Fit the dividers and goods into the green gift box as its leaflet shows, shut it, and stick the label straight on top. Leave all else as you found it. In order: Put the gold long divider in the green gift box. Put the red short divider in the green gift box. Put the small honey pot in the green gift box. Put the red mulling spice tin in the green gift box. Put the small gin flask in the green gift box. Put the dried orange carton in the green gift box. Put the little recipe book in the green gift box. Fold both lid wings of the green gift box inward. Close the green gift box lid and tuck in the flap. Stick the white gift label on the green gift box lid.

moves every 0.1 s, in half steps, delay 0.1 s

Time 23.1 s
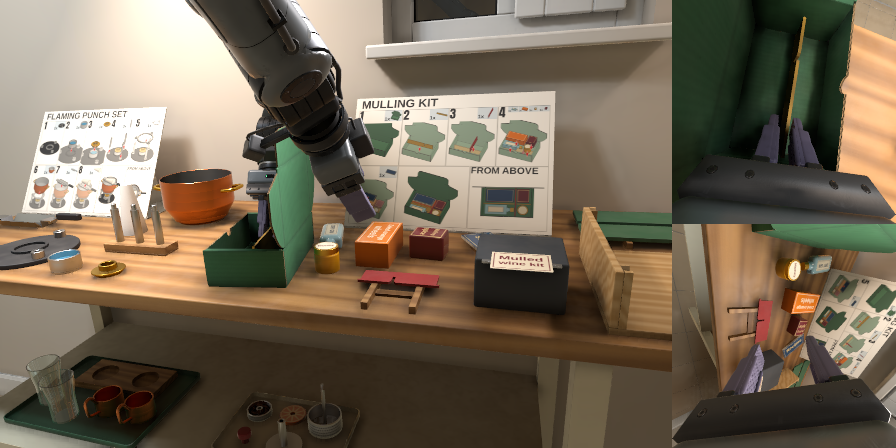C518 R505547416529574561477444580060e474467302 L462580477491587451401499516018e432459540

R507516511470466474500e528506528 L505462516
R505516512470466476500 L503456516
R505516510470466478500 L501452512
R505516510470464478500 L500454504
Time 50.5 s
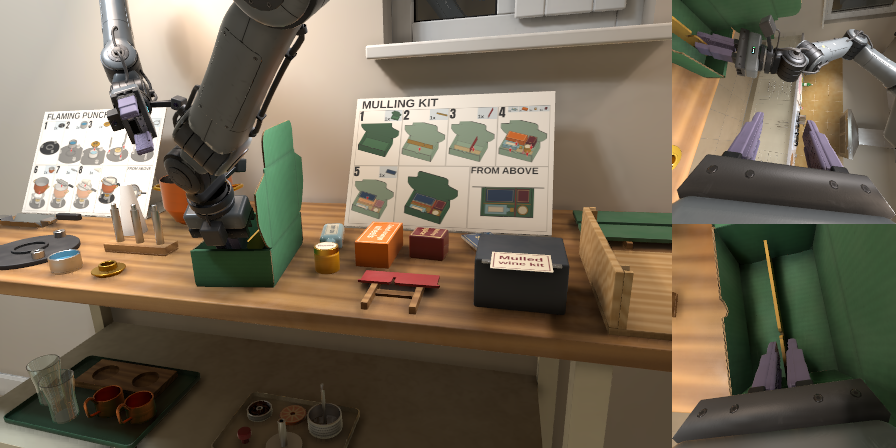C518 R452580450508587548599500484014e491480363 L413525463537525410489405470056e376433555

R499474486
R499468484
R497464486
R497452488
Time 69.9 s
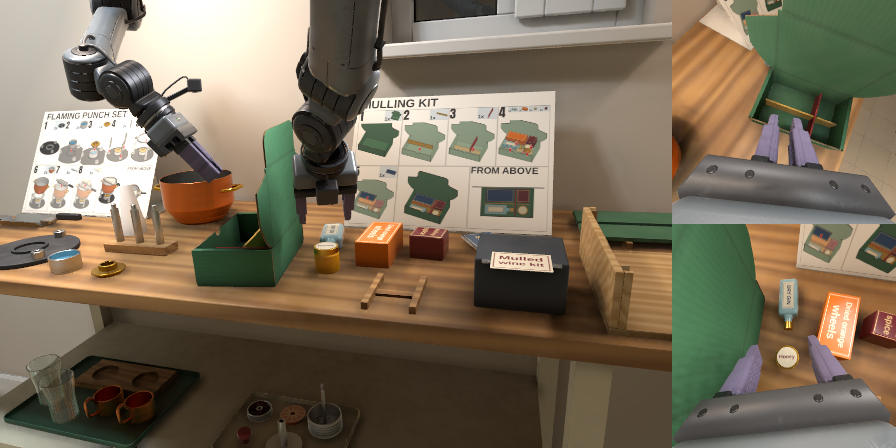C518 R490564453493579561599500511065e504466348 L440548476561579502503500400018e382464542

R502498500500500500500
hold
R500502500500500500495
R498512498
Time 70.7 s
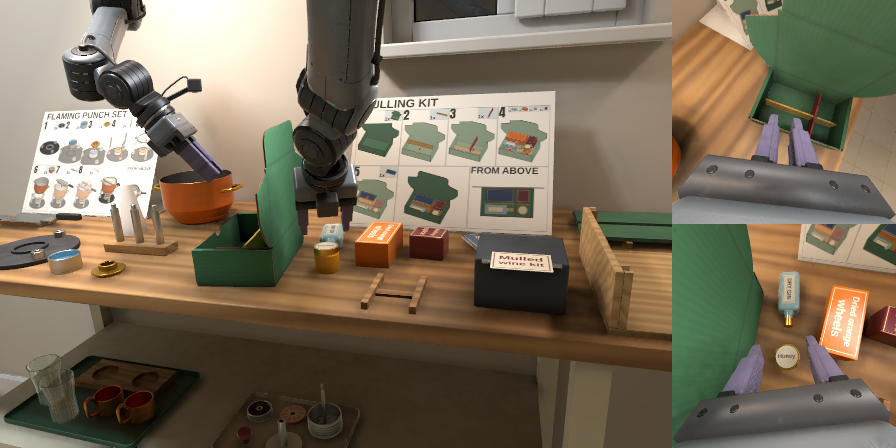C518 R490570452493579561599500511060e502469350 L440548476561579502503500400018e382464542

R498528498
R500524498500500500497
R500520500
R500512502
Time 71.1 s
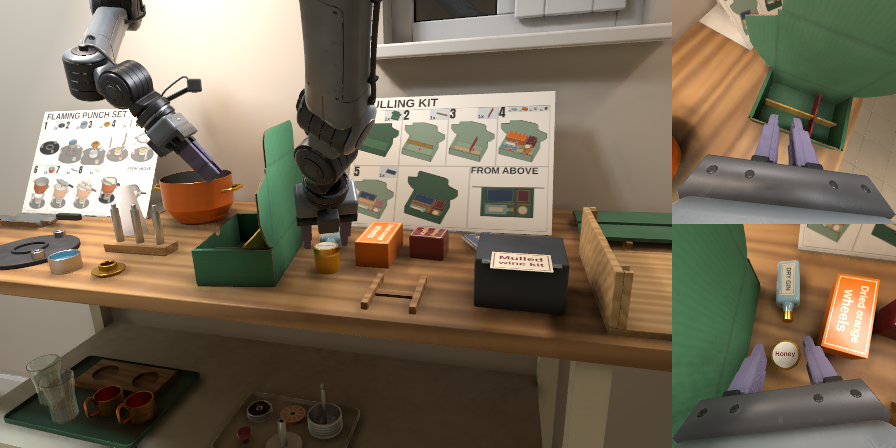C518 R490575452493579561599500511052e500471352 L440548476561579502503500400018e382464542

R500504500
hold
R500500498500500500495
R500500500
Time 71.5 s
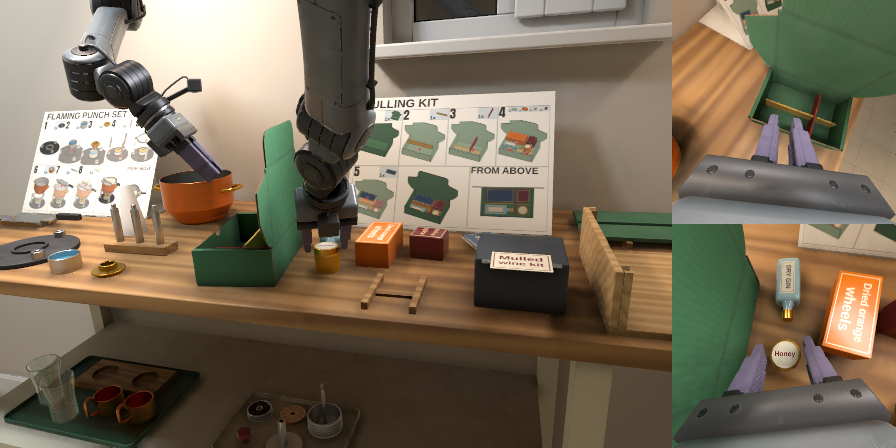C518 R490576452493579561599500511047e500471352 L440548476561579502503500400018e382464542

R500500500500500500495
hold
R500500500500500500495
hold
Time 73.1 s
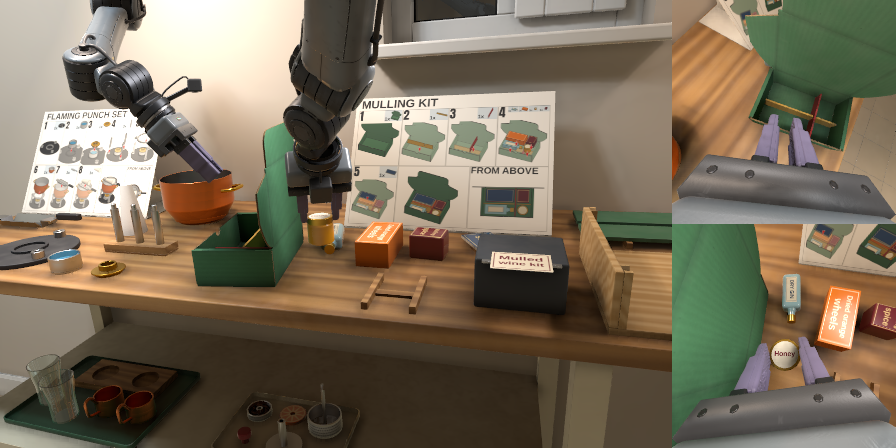C518 R487559444494579561600500510041e504462336 L440548476561579502503500400018e382464542

R466476404500504504500
R468476402500504502500
R466476404500506502500
R460476407500506504500
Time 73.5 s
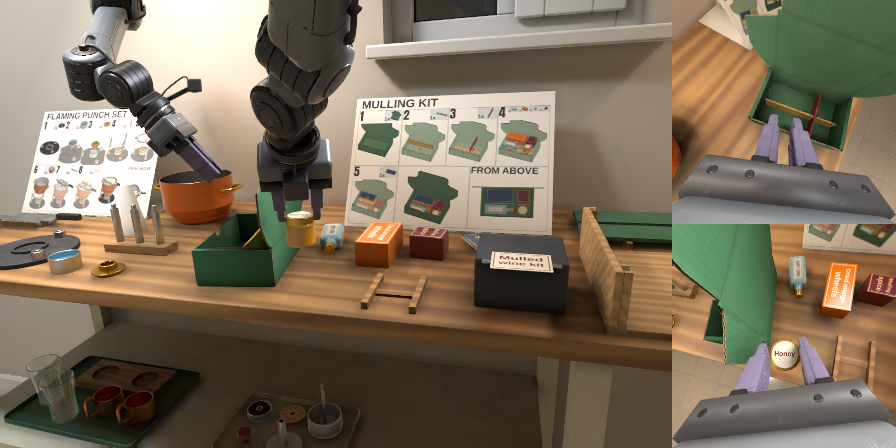C518 R480553423494579561600502506041e498455316 L440548476561579502503500400018e382464542

R443476420500508506500e462470429
R425480438500512506500e459484445
R411486471501516508500e461510469
R406492504501518508500e470536496
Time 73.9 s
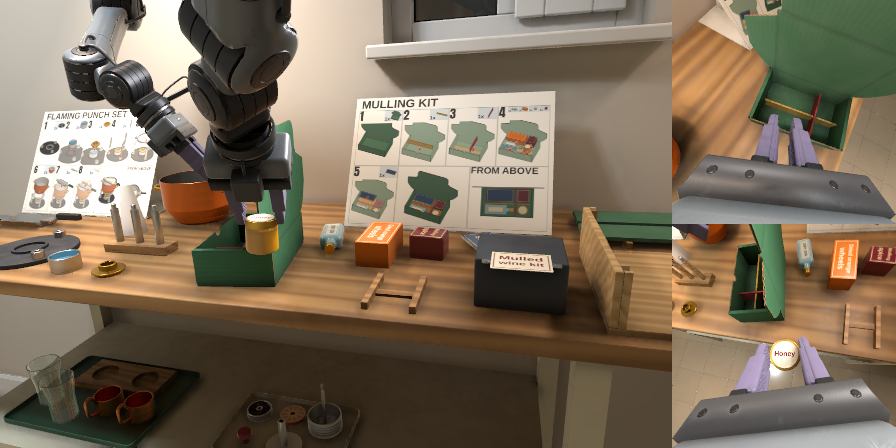C518 R466548407496579561600506498041e490452303 L440548476561579502503500400018e382464542

R421502545500516506500
R444512577500510506500
R468518597500506504500
R480520600
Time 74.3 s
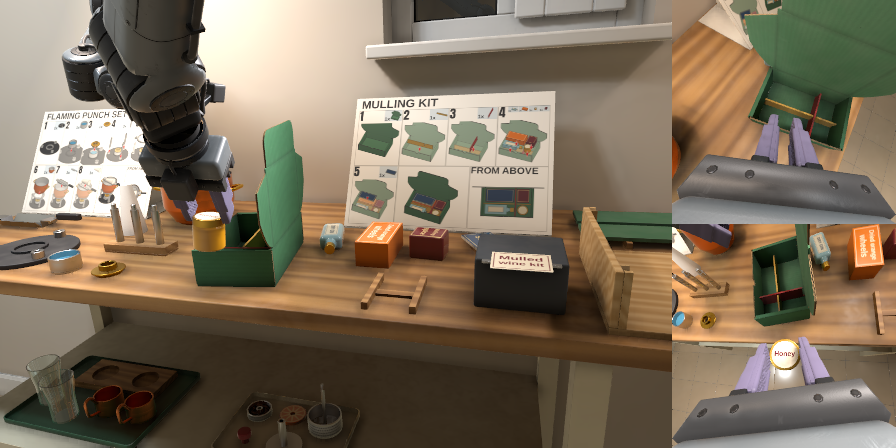C518 R451550419498578562599511488041e488467315 L440548476561579502503500400018e382464542

R484520600500502500500
R488518595500502500500
R489516581500502502500
R489514567500502502500
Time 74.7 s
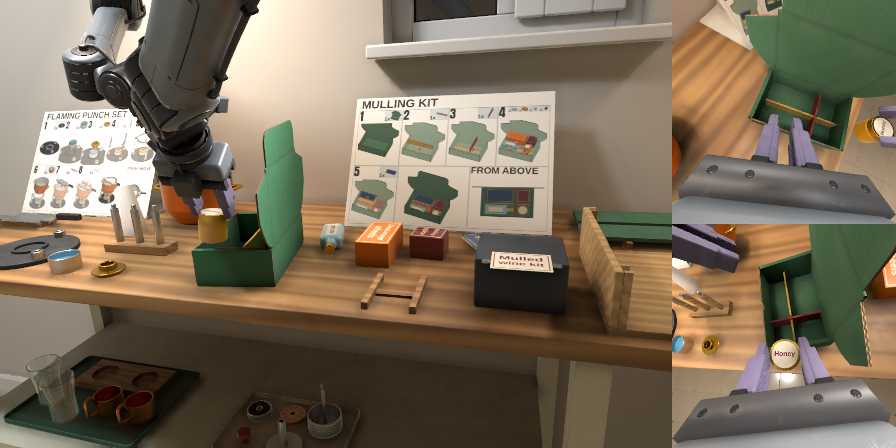C518 R448554440499578562598512486041e488478334 L440548476561579502503500400018e382464542

R494510549
R495504533
R497502516
hold
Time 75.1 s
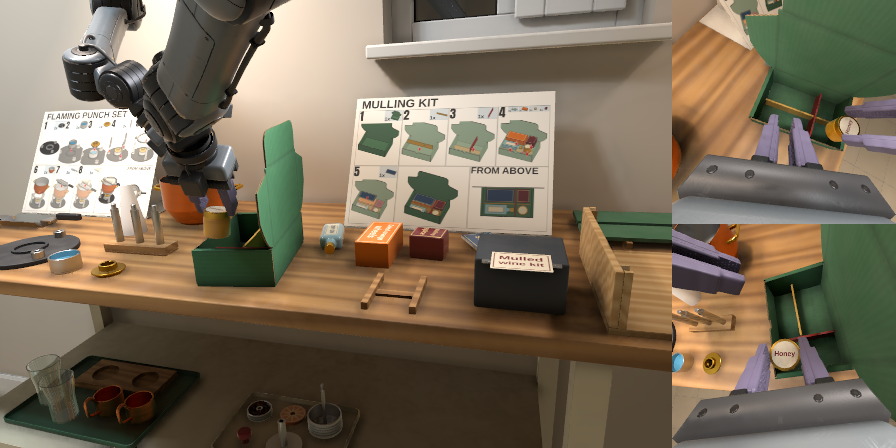C518 R446556450499578562598512485041e486481341 L440548476561579502503500400018e382464542

hold
hold
R500514500502500500500
R500528500
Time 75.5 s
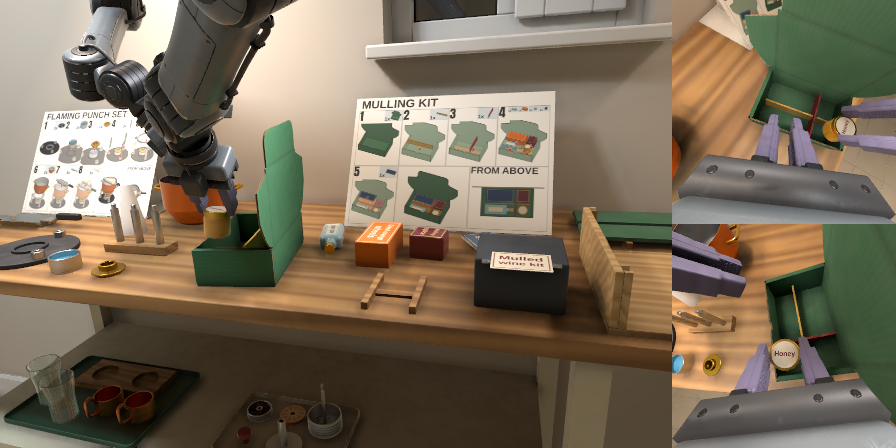C518 R446558450499578562598512485041e486482341 L440548476561579502503500400018e382464542

R498534500502500500500
R500534500
R502534498
R504532498
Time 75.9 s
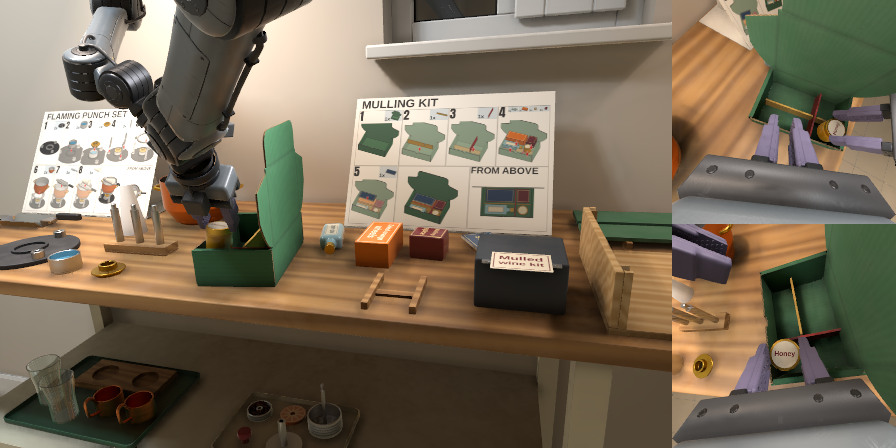C518 R446565450499578563598513486041e484484343 L440548476561579502503500400018e382464542

R504528500
R502524500
R500524498
R498522500500500500510
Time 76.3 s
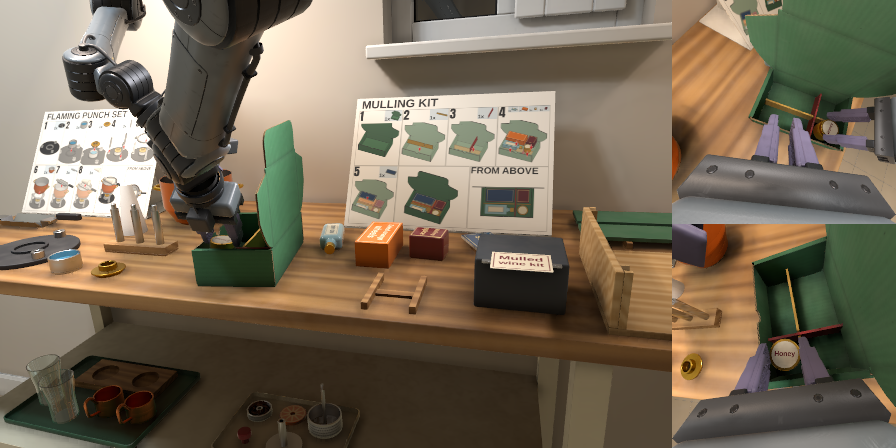C518 R447571450499578563598513486041e482485344 L440548476561579502503500400018e382464542

R502512500500500500509
R504502500
hold
R502500500
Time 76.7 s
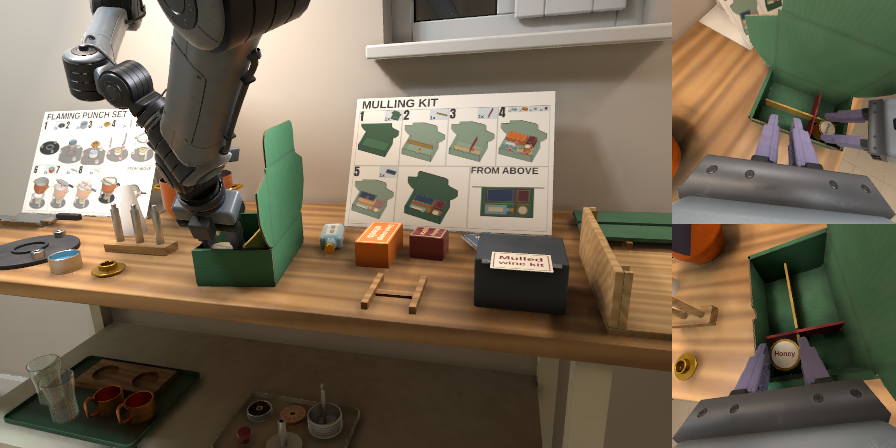C518 R447573450499578563598513486050e482485345 L440548476561579502503500400018e382464542

hold
hold
hold
R502482500 L511488507500500500540
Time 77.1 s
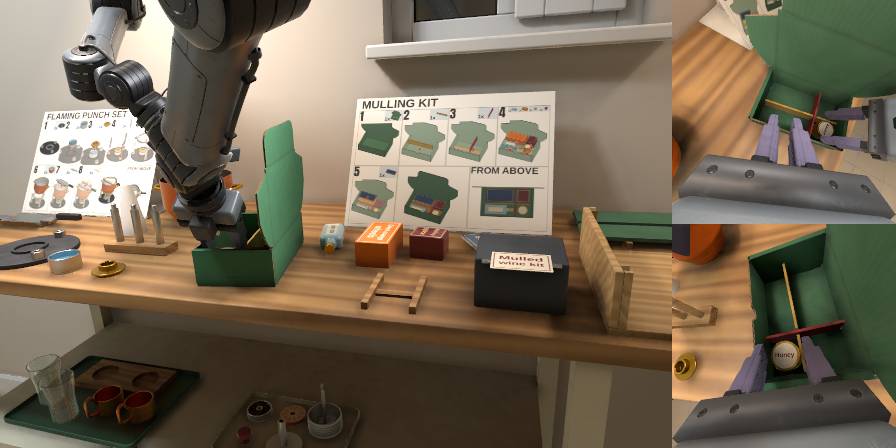C518 R447573450499578563598513486050e482485345 L440548476561579502503500400018e382464542

R504464500 L525474516500502500540
R504450500 L538462525500504500540
R496444498 L547450532500506500540
R481446484 L557438539500508500540
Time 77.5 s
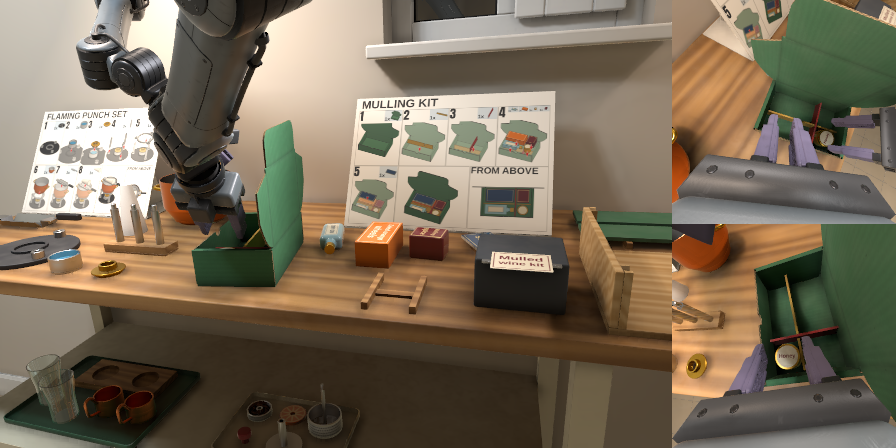C518 R447563450499578563598513486050e485482342 L448540481561579501501500400034e383456548

R467456465 L566432543500508500539
R457476437e495490458 L568430543498510500500
R453494420 L570430542498510500500
R459500421 L577436538500510500500
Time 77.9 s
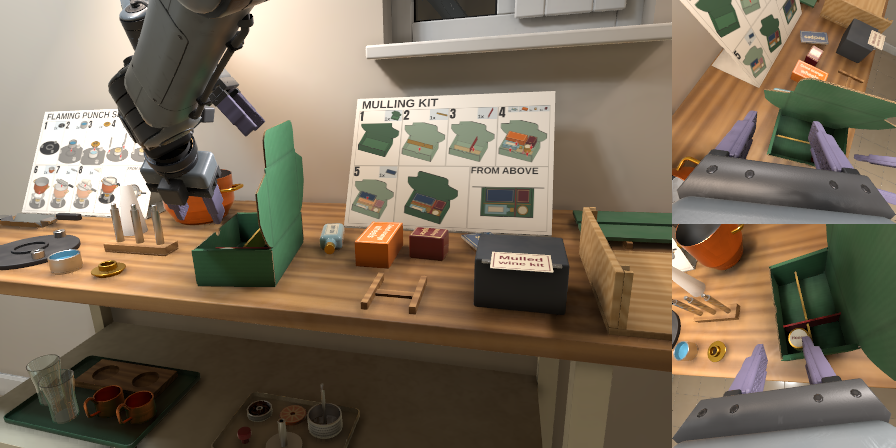C518 R439557437499578563598513486050e484480332 L463525491562579496494500400073e384437556

R466502433 L587446531500512500500
R476502452 L596462522500514500500
R483500467 L601478514500514502500
R493500483 L606496497500514502500e582530499
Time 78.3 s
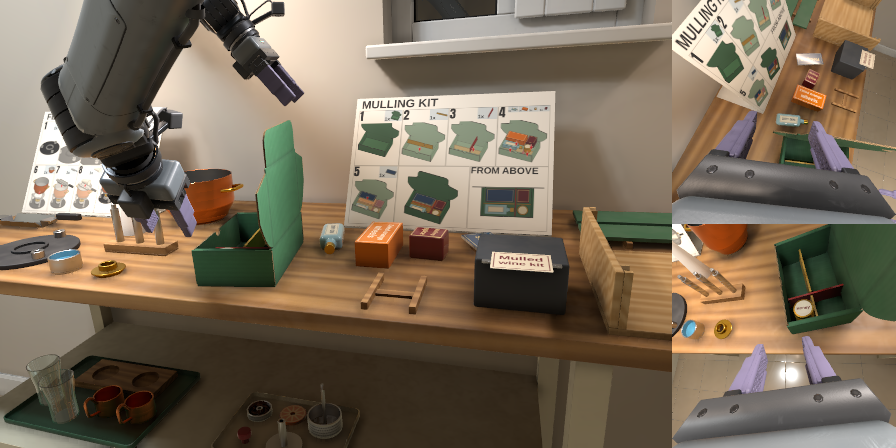C518 R433557426499578563598513486050e481479324 L484516496561579490484500401073e392434558

L607510485500516502500
L602524476500516500500
L596536468500514500500
L587550459500512500500
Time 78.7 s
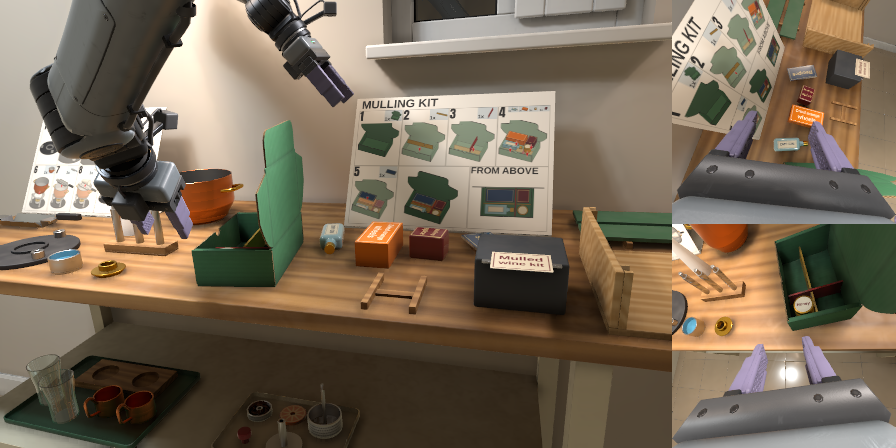C518 R433557425499578563598513486050e481479324 L507521491559579484473500404073e412443554

L578560453500512500500
L562572449500510500500
L552578444500508500500
L547580442500508500500
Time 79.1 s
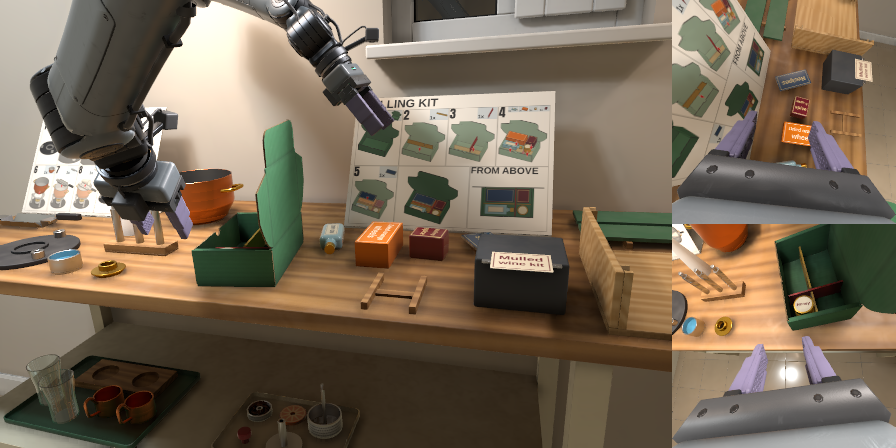C518 R433557425499578563598513485050e481479324 L522536480558579479466500406073e428455544

L545582440500508500500
L541582442500508500500
L540580445500506498500
L534570453500506498500
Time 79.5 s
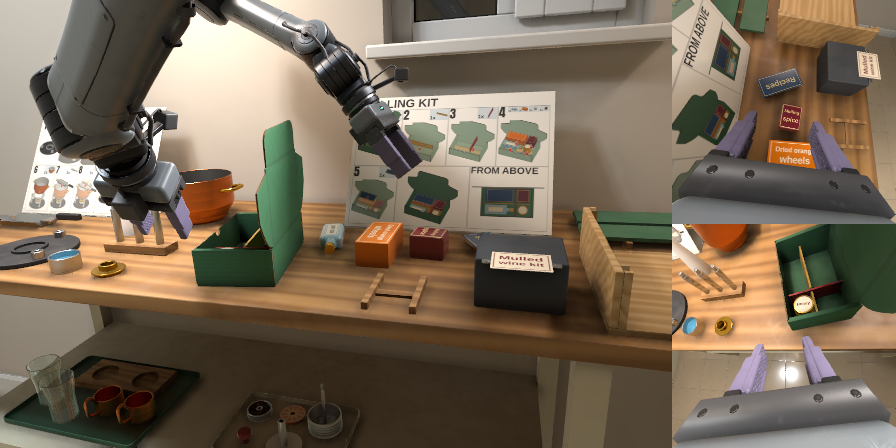C518 R433557425499578563598512485050e481479324 L533553467556579475460499408073e440465529

L527558460
L520542472502504500500
L512528481
L507514491
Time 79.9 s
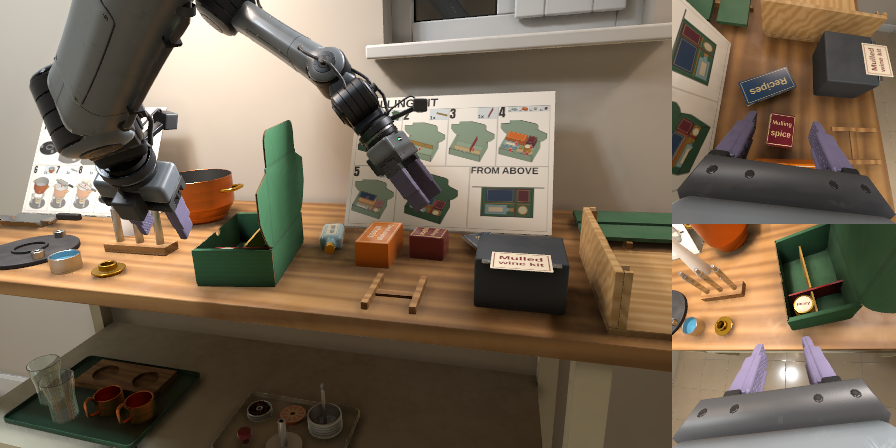C518 R433557425499578563598513485050e481479324 L538563460556579474457500410073e446470519

hold
hold
hold
hold
L500512500500500500495
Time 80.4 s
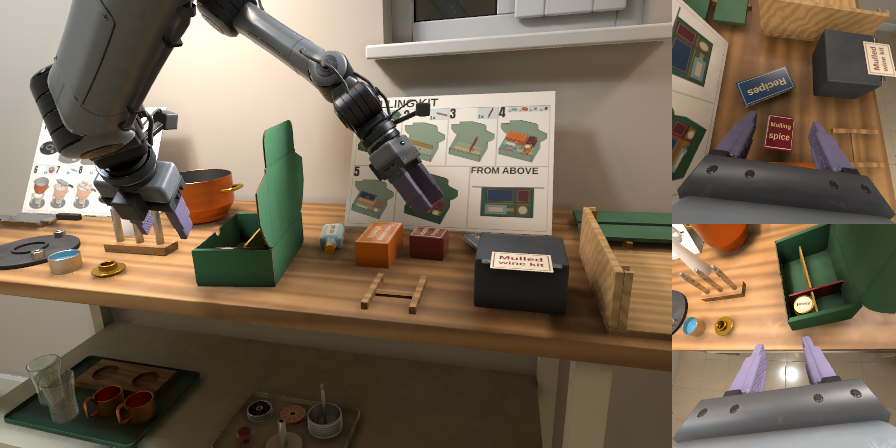C518 R433557425499578563598513486050e481479324 L538563460556579474457500410073e446470518

L502524500500498500500
L500532500
L500534500500498500500
L500532502
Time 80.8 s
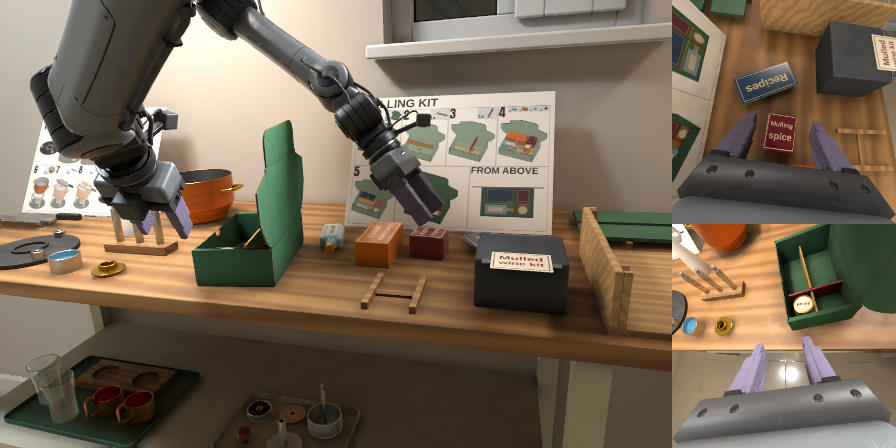C518 R433557425499578563598513485050e481479324 L538570460556579475458500409068e447473514

L500528500500500500495
L500524500
L500520500500500500497
L500512500
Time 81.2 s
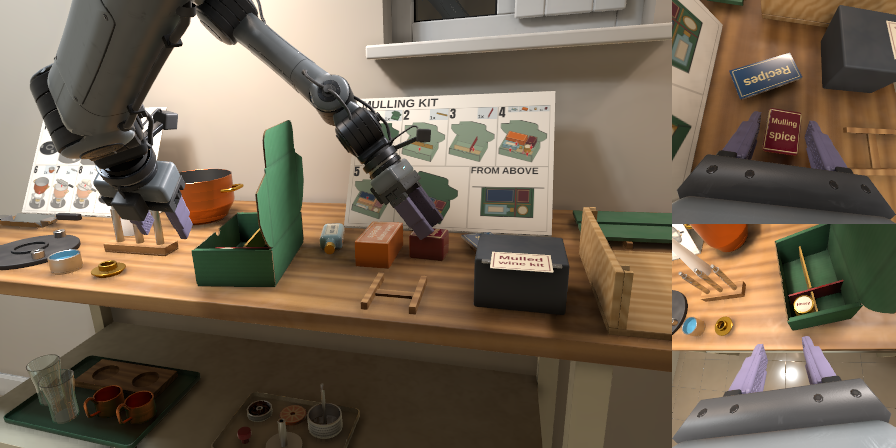C518 R433557425499578563598513486050e481479324 L538575460556579474458500409060e448475510

hold
hold
L500498500500500500495
hold
